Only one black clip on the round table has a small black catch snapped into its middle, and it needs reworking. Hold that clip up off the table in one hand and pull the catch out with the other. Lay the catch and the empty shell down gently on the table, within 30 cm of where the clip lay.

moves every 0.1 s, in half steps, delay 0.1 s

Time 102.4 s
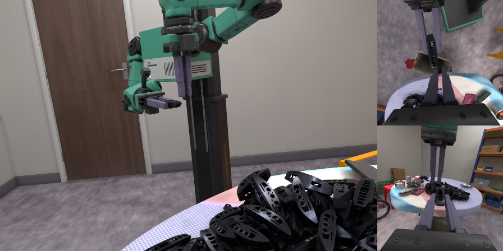C512 R489525439552505415415500448022e442535562 L502523429499600501585501552008e561460474

L568560447
L567560445
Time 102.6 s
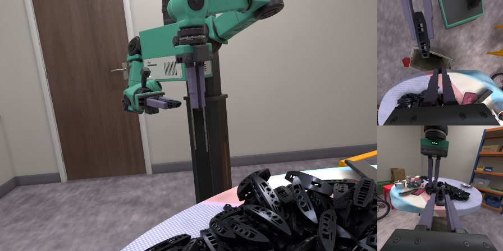C512 R488525439552505415415500448022e442535562 L509530423499600501585500552008e562460474

L569560444
L569560444
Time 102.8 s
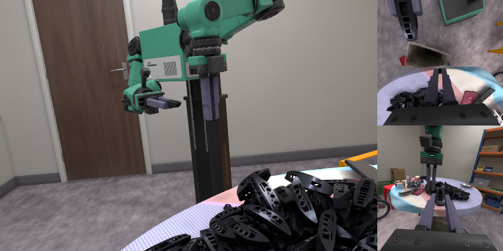C512 R488525439552505415415500448022e442535562 L516537417499600501585500552008e562462474

L569560444
L567560445
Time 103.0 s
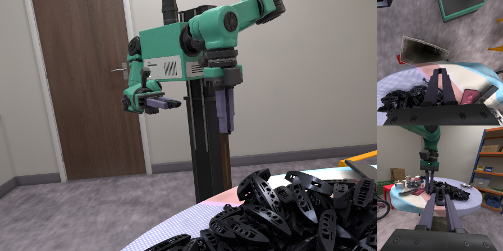C512 R488525439552505415415500448022e442535562 L524544410499600501585500552008e562466472

L562566449
L556572455
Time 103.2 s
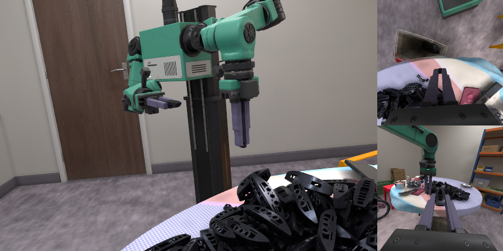C512 R488525439552505415415500448022e442535562 L531551404499600501585500552008e561472470

L542574469
L524568482
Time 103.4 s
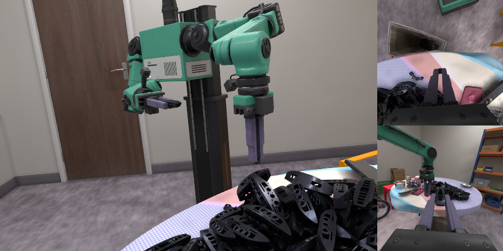C512 R488525439552505415415500448022e442535562 L536560401499600501585500552008e560479468

L510554494
L503538501
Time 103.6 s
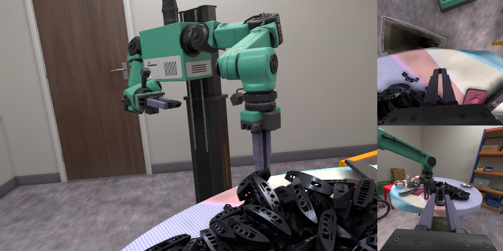C512 R488525439552505415415500448022e442535562 L537566399500600501585500552008e559484468

L501526502
L501516502
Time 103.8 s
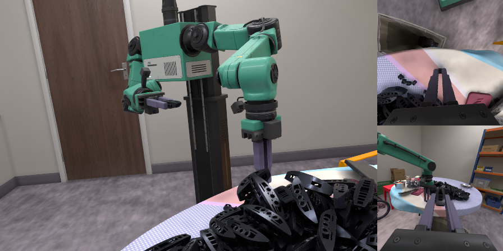C512 R488525439552505415415500448022e442535562 L537569400500600501585500552008e558487468

L501506502
L500500504500500500516
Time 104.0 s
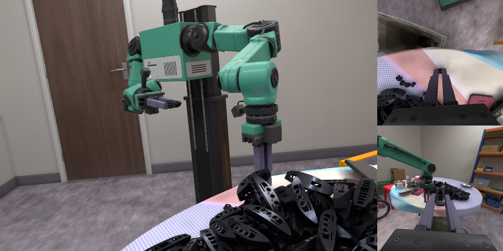C512 R488525439552505415415500448022e442535562 L537571399500600500585500552008e558487468

hold
L499498503
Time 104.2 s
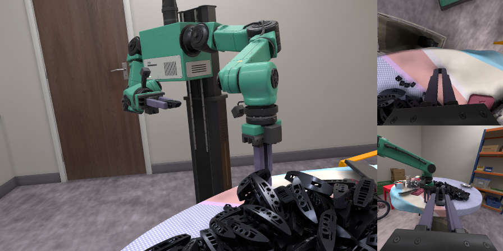C512 R488525439552505415415500448022e442535562 L537571400500600500585500552023e558487468

hold
hold
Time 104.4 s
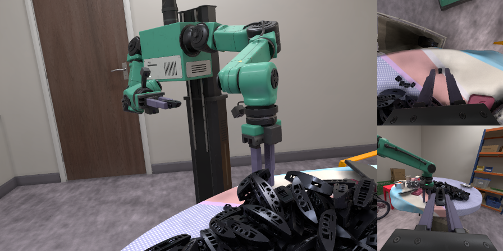C512 R488525439552505415415500448022e442535562 L537571399500600501585500552024e558488468

hold
L499474506
L497446507500500500514
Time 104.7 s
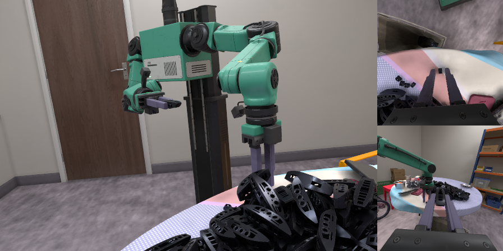C512 R488525439552505415415500448022e442535562 L537570400500600501585500552024e558486468

L494418509
L492402510
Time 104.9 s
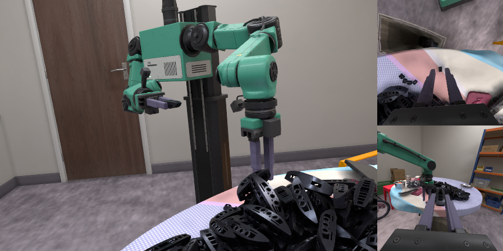C512 R488525439552505415415500448022e442535562 L536563400500600500585500552024e560480468

L491394513500500500500
L491394513
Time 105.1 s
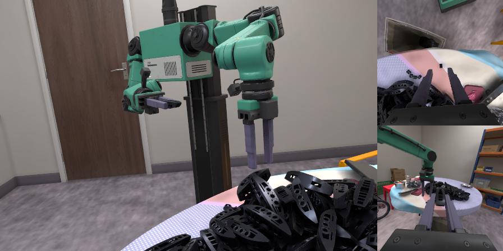C512 R488525439552505415415500448022e442535562 L535552400500600500585500552038e561473470

L490394511
L487396513
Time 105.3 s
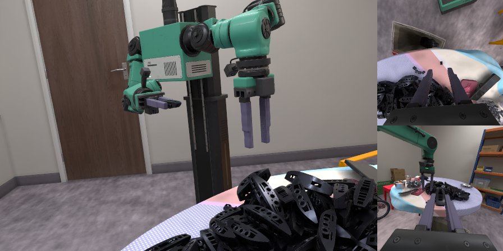C512 R488525439552505415415500448022e442535562 L534540401500600500585500552038e561468471

L476402525
L461412536e500468512
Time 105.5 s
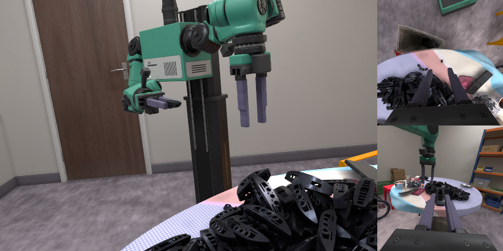C512 R488525439552505415415500448022e442535562 L532529403500600500585500552038e562465472

L444434550e500472512
L430458561
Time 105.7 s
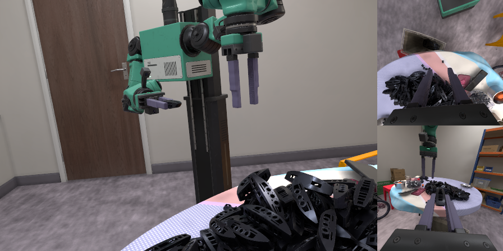C512 R488525439552505415415500448022e442536562 L527521407500600499585500552038e562461474

L423474565
L423484568
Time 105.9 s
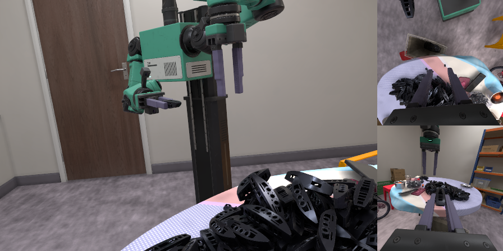C512 R488525439552505415415500448022e442536562 L519517413501600499585500552038e562460475

L421488569
L418490569
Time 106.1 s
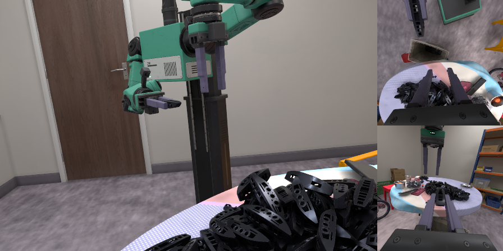C512 R488525439552505415415500448022e442536562 L510516421501600500585499552038e562460474

L418496569e484498486
L423506565
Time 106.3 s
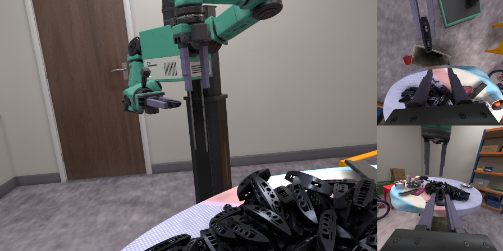C512 R488525439552505415415500448022e442535562 L501515428501600500585499552038e560459473

L443526548
L464544530
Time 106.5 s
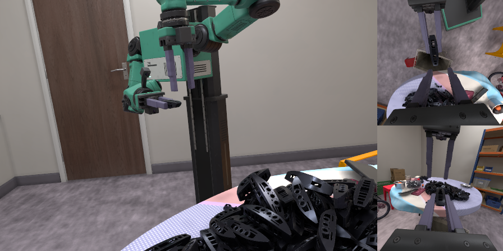C512 R488525439552505415415500448022e442535562 L494516434501600500585499552038e557458471

L484542515
L496532505
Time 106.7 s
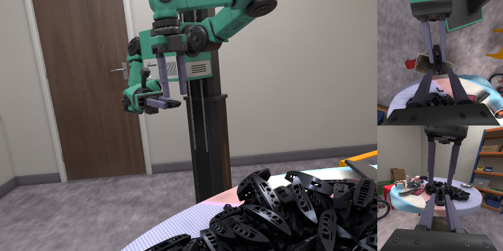C512 R488525439552505415415500448022e442535562 L491522437501600500585499552038e557459470

L499516503
hold
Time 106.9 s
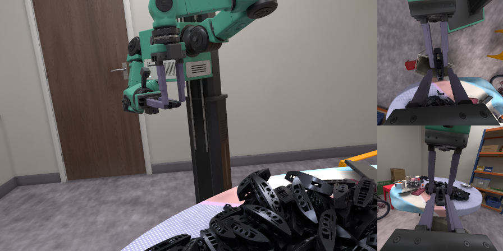C512 R488525439552505415415500448022e442535562 L491525437501600500585499552038e557460470

hold
L499498503498500501462
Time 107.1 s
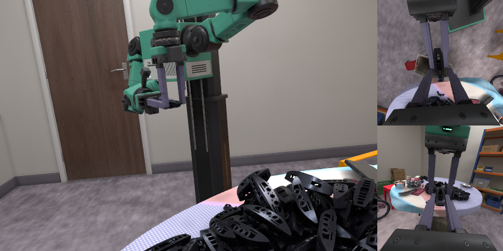C512 R488525439552505415415500448022e442535562 L490525437500600500585500552038e557460470

hold
hold
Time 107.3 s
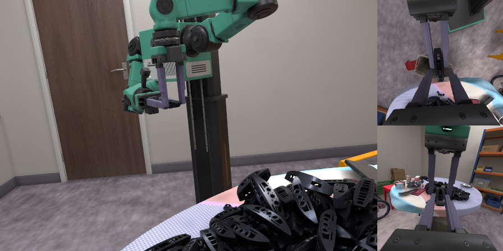C512 R488525439552505415415500448022e442535562 L490525437500600500585500552038e557460470

hold
hold
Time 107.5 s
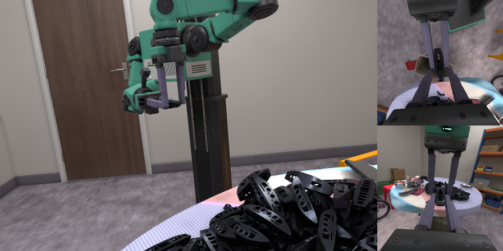C512 R488525439552505415415500448022e442535562 L490525437500600500585500552038e557460470

hold
hold
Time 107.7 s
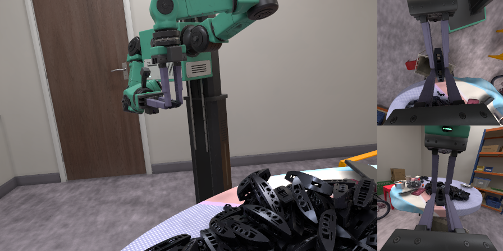C512 R488525439552505415415500448022e442535562 L490525437500600500585500552022e557460470

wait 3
R499498503500500500522
hold
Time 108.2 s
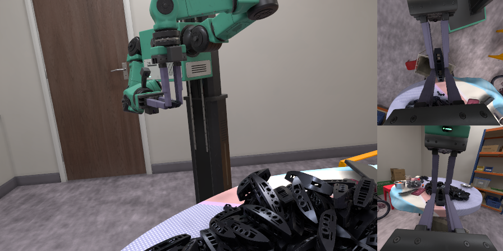C512 R488525439552505415415500448022e442535562 L490525437500600500585500552022e557460470

hold
hold
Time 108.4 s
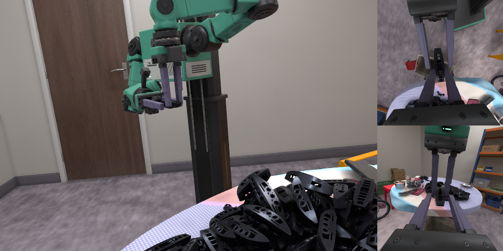C512 R488525439552505415415500448044e442535562 L490525437500600500585500552022e557460470

R496498512e505506508 L507500493
R485496529e504514526 L519500474
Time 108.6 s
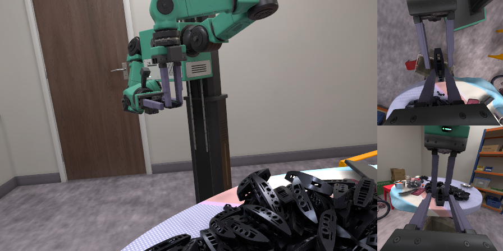C512 R488525440552505415415500448044e443536563 L491525436500600500585500552022e557461470

R473496548e505520544 L537506458
R464494563e510522560 L558518449e517512508
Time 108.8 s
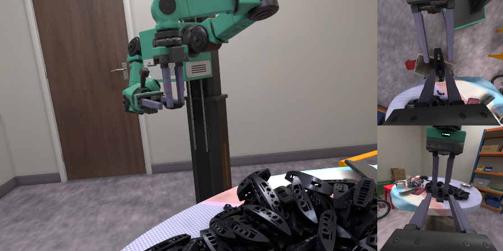C512 R486524443552505415415500448044e443538568 L493526432500600500585500552022e558462470

R464494566e508518561 L570528450e517496515
R471496554 L578532455
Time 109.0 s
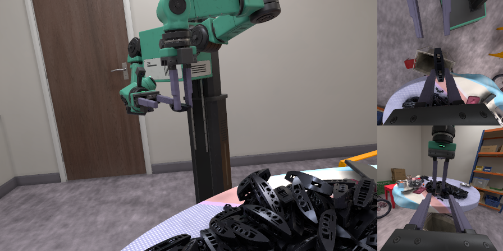C512 R482524450552505415415500448044e444540575 L500528426499600501585501552022e560462472

R480498536 L580536461499500498500
L580540461
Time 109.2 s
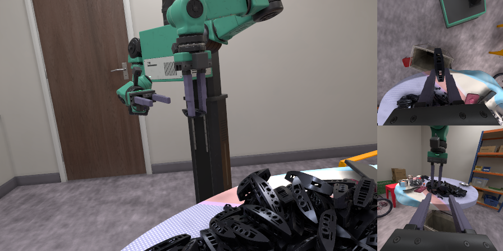C512 R479524456552505415415500448044e443541579 L509532422499600500585500552022e562461474

L581540460
R501498502 L581538463
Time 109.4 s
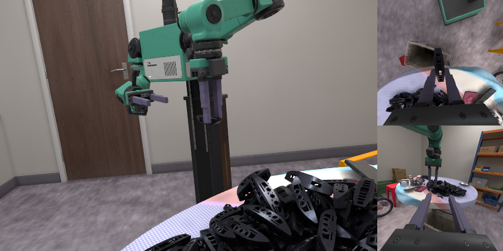C512 R478524456552505415415500448044e443541579 L518537417499600501585500552022e562460475

L581538463
L581538463
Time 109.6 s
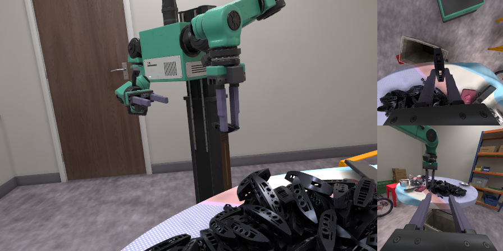C512 R478524456552505415415500448044e443541579 L526542413499600501585500552022e563461475

L579538464
L578540462
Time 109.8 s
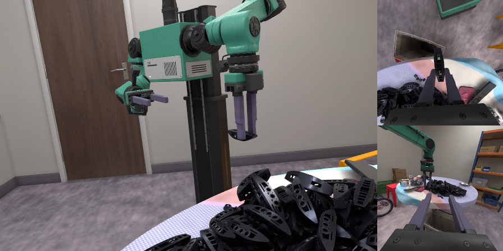C512 R478524456552505415415500448044e443541579 L535546409499600501585500552022e563464474

L578544462
L573550466
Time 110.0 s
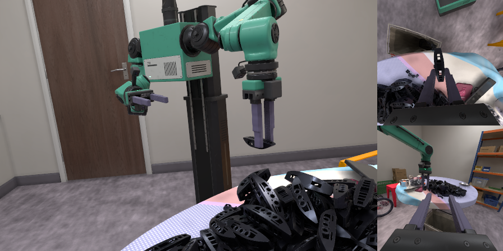C512 R478524456552505415415500448044e443541579 L544551404499600501585500552022e562468472

L559556474
L538558485
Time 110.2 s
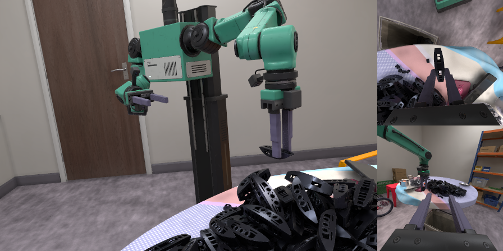C512 R478524456552505415415500448044e443541579 L552557400499600501585500552022e562474470

L519554493
L506542498
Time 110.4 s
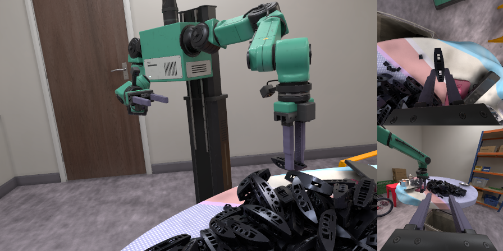C512 R478524456552505415415500448044e443541579 L555564399499600501585500552022e560479469

L501530502
L499520503
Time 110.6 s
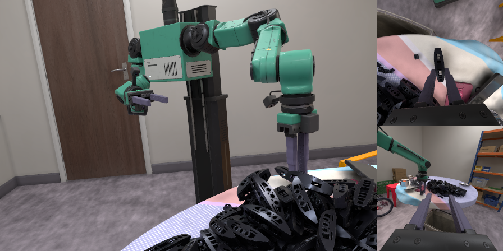C512 R478524456552505415415500448044e443541579 L555568398500600500585500552022e560482468

L499510503
hold
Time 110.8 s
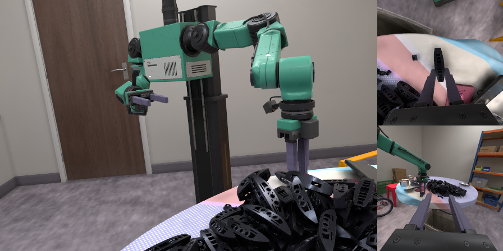C512 R478524456552505415415500448044e443541579 L555570399500600500585500552022e560483468

hold
hold
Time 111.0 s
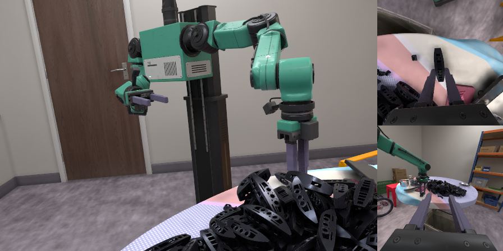C512 R478524456552505415415500448044e443541579 L555570399500600500585500552022e560483468

hold
L499500503500500500523
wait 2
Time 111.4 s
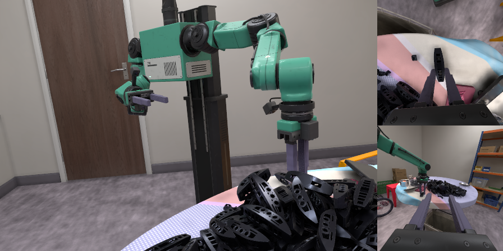C512 R478524456552505415415500448044e443541579 L555570399500600500585500552044e560483468

hold
L499494503
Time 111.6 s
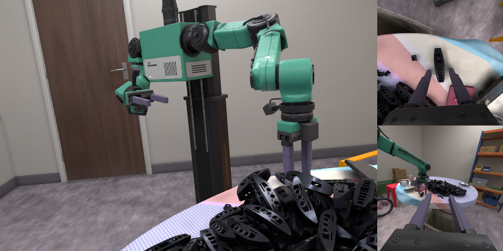C512 R478524456552505415415500448044e443541579 L555571398500600500585500552045e560483468

L500476504
L500456504
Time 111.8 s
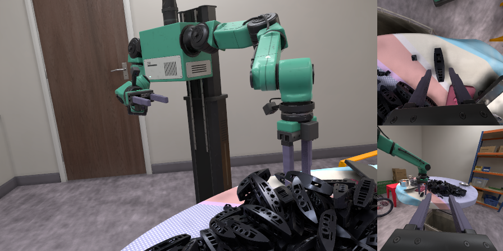C512 R478524456552505415415500448044e443541579 L555569398500600500585500552045e560482468

L498436511
L494422520
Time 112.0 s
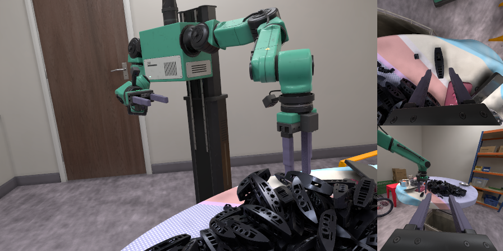C512 R478524456552505415415500448044e443541579 L555562399500600500585500552045e561476469

L492420531
L490426540
